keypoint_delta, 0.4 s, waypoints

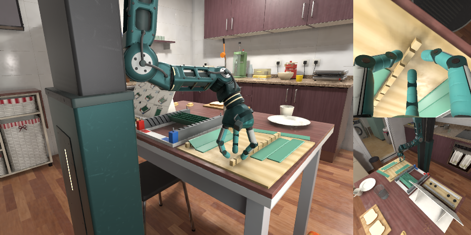R 184 282 589, 0 100 0, -70 0 71, 37, tips 0 -27 152, 23 13 152, -23 13 152. Base. Camera 322, -1 26 97, 100 2 0

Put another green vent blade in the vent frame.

R500477571521499477487502516t500485500i514508500m486508500 B500500500
